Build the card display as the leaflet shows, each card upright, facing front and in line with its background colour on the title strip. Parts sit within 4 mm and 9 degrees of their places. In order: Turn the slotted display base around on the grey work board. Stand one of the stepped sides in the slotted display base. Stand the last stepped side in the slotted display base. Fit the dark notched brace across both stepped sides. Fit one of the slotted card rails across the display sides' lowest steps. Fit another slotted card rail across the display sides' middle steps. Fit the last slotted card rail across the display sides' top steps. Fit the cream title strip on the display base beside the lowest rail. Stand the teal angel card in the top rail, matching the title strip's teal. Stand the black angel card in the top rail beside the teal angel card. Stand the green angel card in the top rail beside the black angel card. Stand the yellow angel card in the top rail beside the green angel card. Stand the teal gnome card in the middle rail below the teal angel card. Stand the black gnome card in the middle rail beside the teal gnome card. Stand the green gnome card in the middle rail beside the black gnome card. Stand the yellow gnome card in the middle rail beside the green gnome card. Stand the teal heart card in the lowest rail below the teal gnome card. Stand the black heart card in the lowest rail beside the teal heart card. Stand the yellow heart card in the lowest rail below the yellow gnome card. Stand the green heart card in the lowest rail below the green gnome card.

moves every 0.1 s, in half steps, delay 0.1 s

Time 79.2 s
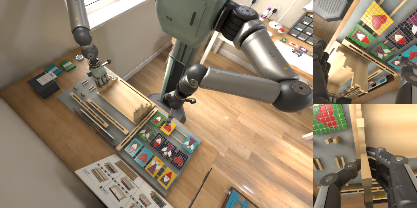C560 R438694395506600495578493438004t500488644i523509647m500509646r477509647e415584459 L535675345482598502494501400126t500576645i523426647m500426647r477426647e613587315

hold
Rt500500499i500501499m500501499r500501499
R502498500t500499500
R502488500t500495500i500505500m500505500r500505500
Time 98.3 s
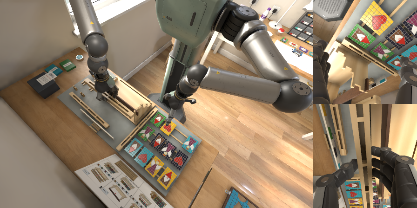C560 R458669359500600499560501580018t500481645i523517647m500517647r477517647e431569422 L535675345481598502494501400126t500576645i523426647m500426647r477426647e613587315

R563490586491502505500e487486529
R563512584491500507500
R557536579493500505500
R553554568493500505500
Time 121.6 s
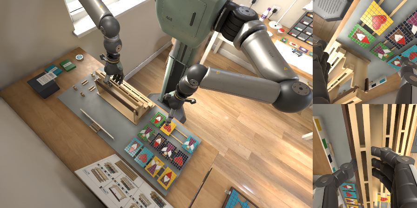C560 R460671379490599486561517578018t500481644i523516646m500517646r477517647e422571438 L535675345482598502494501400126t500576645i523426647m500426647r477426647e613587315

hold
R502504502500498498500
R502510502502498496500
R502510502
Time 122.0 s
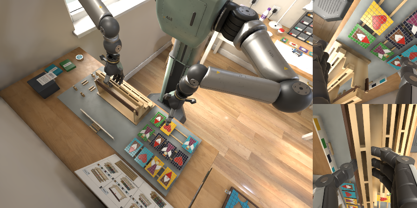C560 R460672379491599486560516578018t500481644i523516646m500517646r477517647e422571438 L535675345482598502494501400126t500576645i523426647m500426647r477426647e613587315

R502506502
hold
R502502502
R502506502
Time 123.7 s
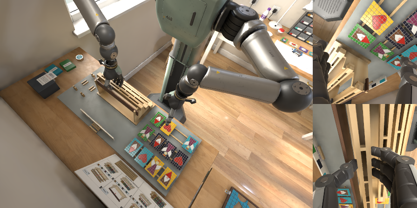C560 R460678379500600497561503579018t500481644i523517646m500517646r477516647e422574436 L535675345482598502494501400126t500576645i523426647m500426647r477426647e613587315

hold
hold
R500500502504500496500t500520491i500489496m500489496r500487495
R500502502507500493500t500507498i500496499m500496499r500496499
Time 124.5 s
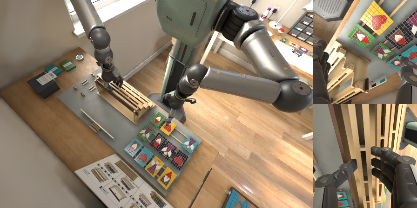C560 R460678379505600503561494579021t500480644i523518647m500518646r477518647e423575434 L535675345481598502494501400126t500576645i523426647m500426647r477426647e613587315

R502490504t500497500i500503500m500503500r500503500
R500480500502500500500t500495500i500504500m500504500r500504500
R493472489
R487468474t500498500i500498500m500498500r500497499
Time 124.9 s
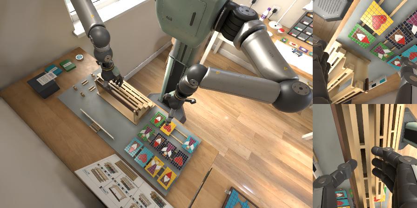C560 R460675379505600504561493579027t500476645i523521647m500521647r477521647e423574434 L535675345482598502494501400126t500576645i523426647m500426647r477426647e613587315

R479478453t500503500i500498500m500498500r500497499
R469494436t500512497i500494498m500494498r500493498
R462514425t500502500i500498500m500498500r500498500e533506443
R463532423t500503501i500498501m500498501
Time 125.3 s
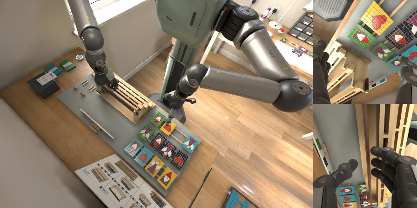C560 R455672367506600504561493579020t500480644i523518646m500518646r477517646e426572429 L535675345482598502494501400126t500576645i523426647m500426647r477426647e613587315

R464546425t500503499i500498500m500498500r500498500
R468556432t500515495i500492498m500492498r500492498
R468560432498500502500t500501501i500499500m500499500r500500501
R468560432t500503500i500498500m500498500r500499500
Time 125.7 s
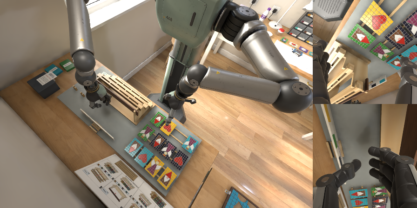C560 R447683350506600505561492579009t500487642i523514645m500514645r477513645e434578416 L535675345482598502494501400126t500576645i523426647m500426647r477426647e613587315

R469556436500500504500t500494503i500504501m500504501r500504501
R472552442
R481538458
R487524474
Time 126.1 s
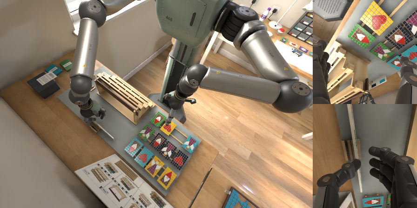C560 R440695336505600506561492579015t500483645i523516646m500516646r477516646e449590401 L535675344482598502494501400126t500576645i523426647m500426647r477426647e613587315

R493510489
Rt500499500
hold
hold
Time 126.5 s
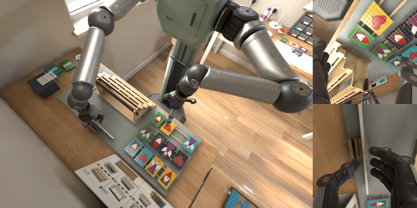C560 R439697333505600505561493579017t500482645i523517646m500517646r477517646e457596397 L535675345481598502494501400126t500576645i523426647m500426647r477426647e613587315

hold
hold
R501498508
hold
R501498508
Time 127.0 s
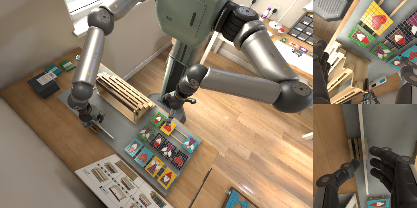C560 R439698333504600505561493579018t500482645i523517646m500517646r477517646e457596397 L535675344481598502494501400126t500576645i523426647m500426647r477426647e613587315

hold
hold
hold
R499506506498502500500
R499514506t500502500i500499500m500499500r500499500
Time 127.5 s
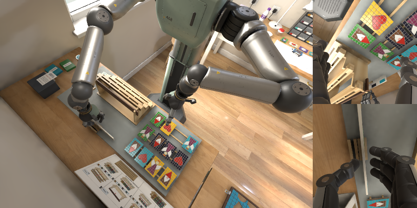C560 R439698334504600505561493579018t500482645i523517646m500517646r477517646e456595397 L535675345481598502494501400126t500576645i523426647m500426647r477426647e613587315

R499526508
R499530506498500500500t500509497i500496499m500496499r500496499
R502526504t500502500i500498500m500498500r500498500
R502518504t500505498i500497499m500497499r500497499
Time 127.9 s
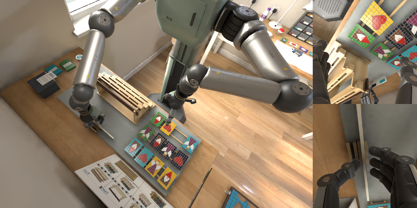C560 R438703334505600504562494578014t500484644i523516646m500516646r477515646e457599397 L535675345482598502494501400126t500576645i523426647m500426647r477426647e613587315

R502510504t500498502i500500501m500500501r500500501
R501504506t500502501i500497501m500497501r500497501
R501500506t500502501i500497501m500497501r500497501
Rt500504500i500495500m500495500r500495500
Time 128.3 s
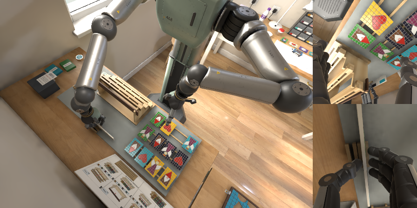C560 R439706334505600504562494578010t500486645i523514647m500514647r477513647e459602397 L535675345481598502494501400126t500576645i523426647m500426647r477426647e613587315

Rt500505500i500494500m500494500r500494500
Rt500505500i500494500m500494500r500494500
Rt500501499i500498499m500498499r500498499
Rt500512494i500494497m500494497r500494497
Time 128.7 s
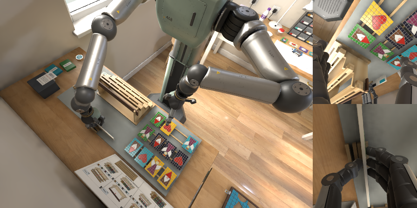C560 R439706334505600503562494578003t500489646i523509648m500509648r477509648e459602397 L535675345481598502494501400126t500576645i523426647m500426647r477426647e613587315

Rt500522487i500489494m500489494r500489494 Lt500498500i500502500m500502500r500502500
R501488506t500528483i500486493m500486493r500485493 L500498502500504500500t500495500i500505500m500505500r500505500
R501476508t500526484 L500498502500510500500t500492500i500508500m500508500r500508500
R506460519502502502500 L500498504498520500500i500504500m500504500r500504500
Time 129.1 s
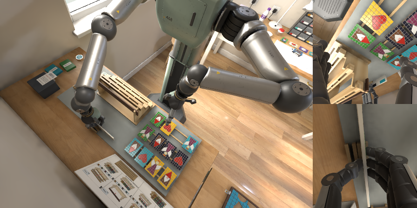C560 R439706334505600504562494578000t500490644i523508646m500508646r477508647e458601397 L535675344482598503493501400126t500573645i523429647m500429647r477429647e614587316

R515446530506502503500t500525485 L500498504498528500500t500497499i500504499m500503499r500504499
R525434543507502505500 L498498504500534498500t500498499i500504499m500503499r500504499
R534428556509504509500 L498498502500536498500t500498500i500503500r500503500
R539422561511504509500e467434522 L500498502500536500500m500501500
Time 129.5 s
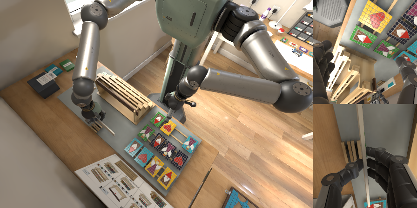C560 R442695339502600507563494577000t500491644i523508646m500508646r477508647e449591402 L535675344483598506474501404114t500567645i523436647m500435647r477436646e614587316

R539420563509502509500e477430522 L500498502498536500500t500490502i500506501m500505501r500506501
R539420561507502509500e486426520 L500498502498532500500t500498500i500501500m500501500r500501500
R540420557507502509500e498418518 L498500504500530500500t500496501i500502501m500503501r500503501
R538418557505500507500e504416519 L500498502500522500500t500503499i500497500m500498500r500497500
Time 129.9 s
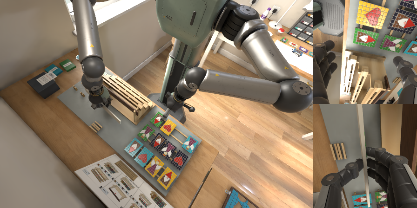C560 R450678352494599512565495576000t500491644i523508646m500508646r477508647e442574409 L535675344485598509449500414105t500562646i523440647m500439647r477440647e613586315

R538416557503500506500e507412523 L500496500500514500500
R541426561501500506500e505426527 L500498502500508500500
R547438566499498506500e507432529
R552458572495496506500e505442531 L500498504
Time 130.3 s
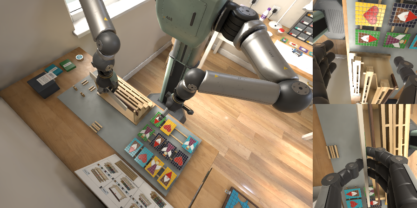C560 R459661364488598513565497576000t500491644i523508646m500508646r477508647e442556415 L535675344486598512438501421109t500564645i523437647m500437647r477437647e612586315

R558480577493496505500e499464526
R558508573492498503500e492492515
R555534567490498501500
R549560560488496499500
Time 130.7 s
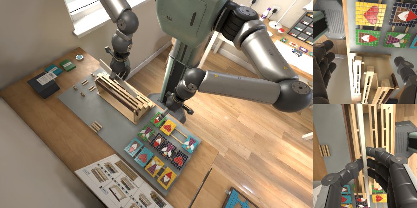C560 R471656379483598508563505577000t500491644i523508646m500508646r477508647e441547421 L535675345486598511438501421110t500565645i523437647m500437647r477437647e612586315

R544576553488496497500
R541584549490496497500e485570474
R537586545488498497500
R533590542489498495500
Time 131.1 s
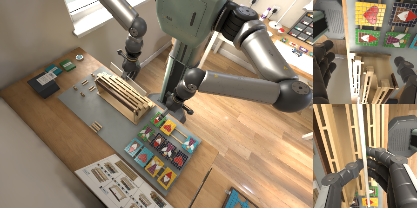C560 R481672390484599499561511579000t500491644i523508646m500508646r477508647e439559417 L534675344486598511438501421110t500565645i523437647m500437647r477437647e612586315

R530590538491498495500
R523582529493498495500
R518572522492498497500
R508552515
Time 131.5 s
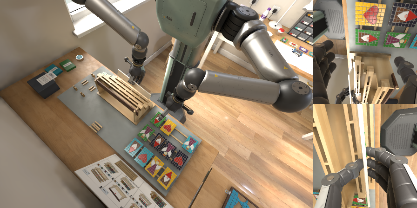C560 R487692397488599492560514578000t500491644i523508646m500508646r477508647e438577412 L534675344486598511438501421110t500565645i523437647m500437647r477437647e612586315

R505530509498500498500
R502512504e489518509
Re493508507 Le494496497
hold
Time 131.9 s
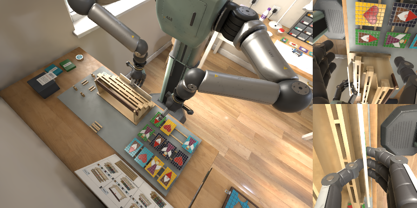C560 R489700399489599490560515578000t500491644i523508646m500508646r477508647e438585411 L534675344486598511438501421110t500565645i523437647m500437647r477437647e612586315

hold
hold
hold
R500498500 L500498504
hold
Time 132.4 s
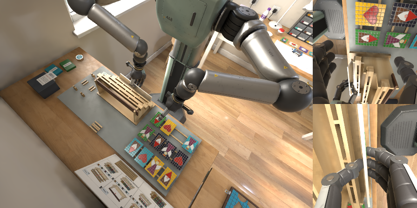C560 R489700399489599490560515578000t500491644i523508646m500508646r477508647e438585412 L534675344486598511438501421110t500565645i523437647m500437647r477437647e612585315

R500498500
L500498504
hold
hold
R500506502500498500500
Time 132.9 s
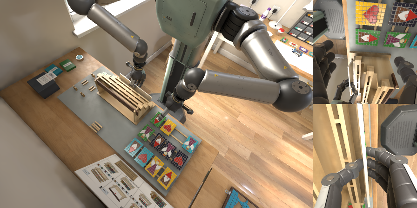C560 R489700398489599490560515578000t500491644i523508646m500508646r477508647e438585412 L534675345486598511438501421110t500565645i523437647m500437647r477437647e612585315

R500512502502498498500
R498512502
R498508502
R504504502
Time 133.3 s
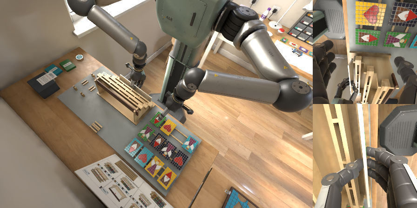C560 R488702398490599491560514579000t500491644i523508646m500508646r477508647e437587412 L534675345486598511438501421110t500565645i523437647m500437647r477437647e612585315

R510500503
R506502505500500496500t500524486i500486493m500486493r500485492e488516517
R500506504499500492500e467524539
R498506502503502490500e470520537
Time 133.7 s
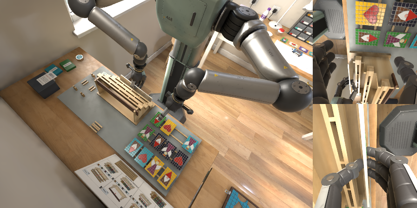C560 R489703399491599491560513579000t500491644i523508646m500508646r477508646e437589413 L534675345486598511438501421110t500565645i523437647m500437647r477437647e612585315

R498502502507502491500
R496500500502500496500 L500500502
R496502498496500502500
R498502498496500504500
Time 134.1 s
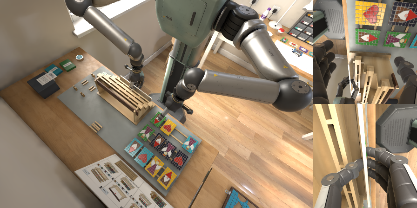C560 R488704398496600493561508579000t500491644i523508646m500508646r477508646e432591418 L534675345486598511438501421110t500565645i523437647m500437647r477437647e611585315

hold
hold
hold
R500502502491500505500 L509506495498500498500t500495500i500502500m500502500r500502500
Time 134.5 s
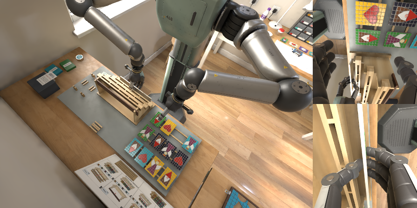C560 R488704398495600492561510579000t500491644i523508646m500508646r477508646e433592418 L534675345486598511438501421110t500565645i523437647m500437647r477437647e611585315

R502504502485500510500 L522514484t500494500i500503500m500504500r500504500
R502504502484500512500 L540526470496500496500
R502504502484500512500t500519490i500489495m500489495r500489495 L553538458494500495500i500503500m500504500r500504500
R500504502489500509500t500507497i500496499m500496499r500496499 L562546449495500493500i500503500m500504500r500504500
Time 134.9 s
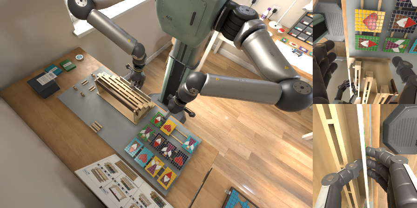C560 R488705398489598484560519578000t500490644i523508646m500508646r477508646e435594415 L539678341488599510438501421102t500560645i523439647m500440647r477440647e615587316

R500502500t500500499i500501500m500501500r500501500 L564548447495500493500t500499500i500503500
Rt500500499 L565548445495500493500t500498500i500503500
R500500502t500500499i500501500m500501500r500501500 L567550445495500493500t500494501m500503500r500503500
R502496504i500501500m500501500r500501500 L566548447495500493500t500501500i500500499m500501500r500500499
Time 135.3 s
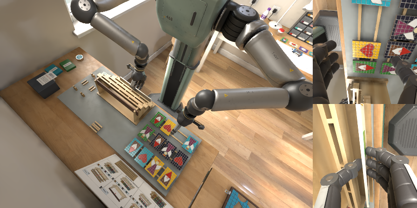C560 R488706398485597479559525576004t500488644i523510646m500510646r477509646e437595413 L553689328493600507438501421097t500559645i523443647m500444647r477444647e626590319

R502492504t500497500i500503500m500503500r500503500 L566548447495500493500t500499500i500501500r500501500
R502484504i500503500m500503500r500503500 L562546451495500493500t500489500i500506500m500506500r500505500e517504508
R500474504t500497500 L555540456495500493500t500500499i500501500m500499500r500499500
R498454498500500496500t500499500i500502500m500502500r500502500 L542528467494500495500r500499500
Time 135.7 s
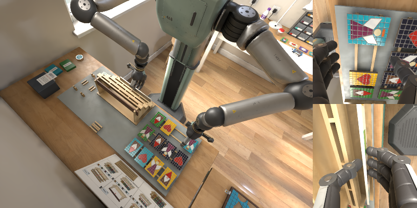C560 R489704398485597479559525576008t500486644i523512646m500512646r477512646e437594413 L567700316498600504438501421092t500555646i523445647m500446647r477446647e633592322

R495438487501502492500t500498500i500502500m500502500r500502500 L528518481496500496500m500497500
R487430470500504484500t500497500i500503500m500503500r500503500 L513506493t500503500
R481426452501506474500m500503500r500503500 L502500500
R479424439502506468500i500502500
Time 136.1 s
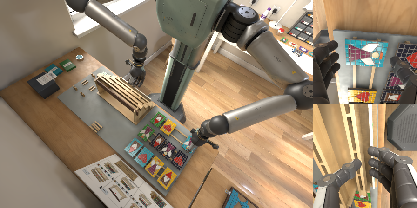C560 R488692394491597480562521576013t500484644i523514647m500514646r477514646e431584419 L574705310501600501438502422094t500557645i523445647m500445647r477445647e634593323

R478422433502506468500
R476422429500506466500e470466571
R476428427500506464500e477478558
R476436427500506464500e485490539
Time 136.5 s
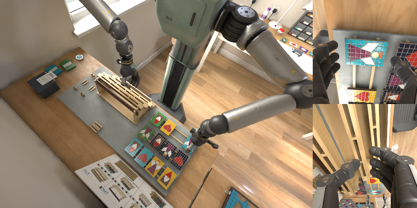C560 R483675379515597480569505573017t500482644i523516647m500516646r477516646e422574437 L574705311501600501438501421095t500557645i523445647m500445647r477445647e634593323

R474440425500506462500
R474442425500506462500 L500498502
R474444425502508462500
R475444423502508462500
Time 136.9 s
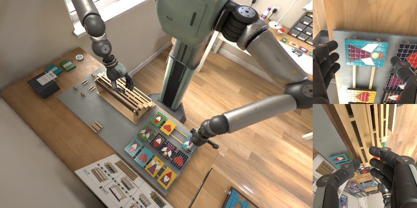C560 R478661363540589479570485570017t500482644i523516647m500516646r477516646e420574443 L574705310501600501438501421095t500557645i523445647m500445647r477445647e634593323

R476446425500506462500
R476444425500506462500
R476444425500508464500
R477444423500508464500
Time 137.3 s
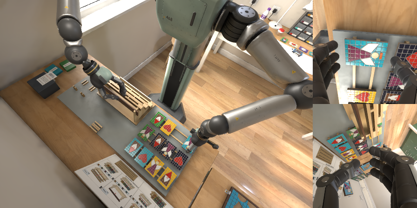C560 R473648345563575478566464566017t500482644i523516647m500516646r477516646e421577437 L574705310501600501438501421095t500557645i523445647m500445647r477445647e634593323

R476448427500506464500
R478448427500506464500
R478448429500508464500
R483456442501506470500
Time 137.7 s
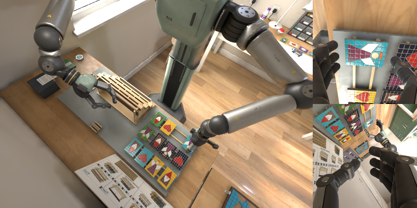C560 R468636328580555475556446563017t500482644i523516647m500516646r477516646e428580425 L574705310501600501438501421095t500557645i523445647m500445647r477445647e634593323

R486468460500504480500
R494482481499504490500
R498494498
hold
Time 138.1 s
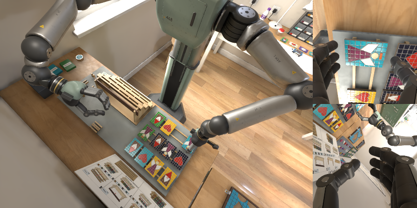C560 R465629318587541473549437560017t500482644i523516647m500516646r477516646e435582415 L574705310501600501438501421095t500557645i523445647m500445647r477445647e635593323

hold
hold
hold
hold
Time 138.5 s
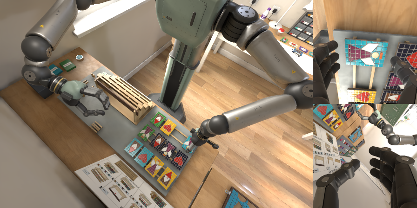C560 R465629318587541472549437560017t500482644i523516647m500516646r477516646e435582415 L574705310501600501438501421095t500557645i523445647m500445647r477445647e635593323

hold
R501498506
hold
hold
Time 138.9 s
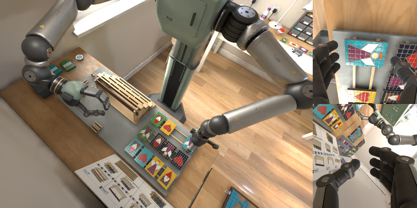C560 R465629318587541472549437560017t500482644i523516647m500516646r477516646e435582415 L574705310501600501438501421095t500557645i523445647m500445647r477445647e635593323

hold
L500504502
L500512502
L500524502500500502500
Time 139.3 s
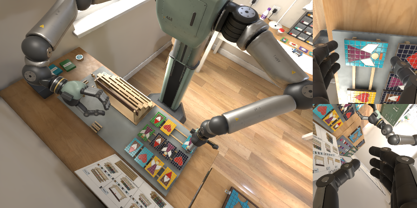C560 R465629318587541472549437560017t500482644i523516647m500516646r477516646e435582415 L574706310501600501438501421095t500557645i523445647m500445647r477445647e634593323

L498530502
L500522502
L500512504t500497500i500501500m500501500r500501500
L500508502t500494500i500505500m500504500r500505500
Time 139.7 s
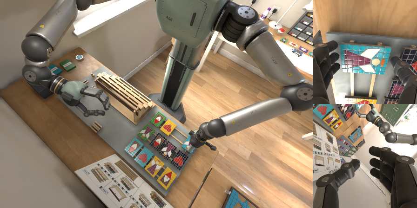C560 R465629318587541472549437560017t500482644i523516647m500516646r477516646e435582415 L574712310500600501438501421095t500557645i523445647m500445647r477445647e633596323

L500504502
Li500505500m500504500r500505500
L500498504t500502500i500505500m500504500r500500499
Lt500503500i500499500m500504500r500499500
Li500499500m500504500r500499500
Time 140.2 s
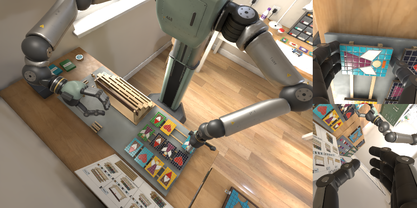C560 R465629318587541472549437560017t500482644i523516647m500516646r477516646e434582415 L574713310500600501438501421087t500555645i523450647m500449647r477449646e632596323

Lt500494500i500503500m500501500r500504500
Lt500481500i500510500m500507500r500511500
Lt500470498i500516500m500513500r500516500
Lt500468496i500517499m500517499r500517499
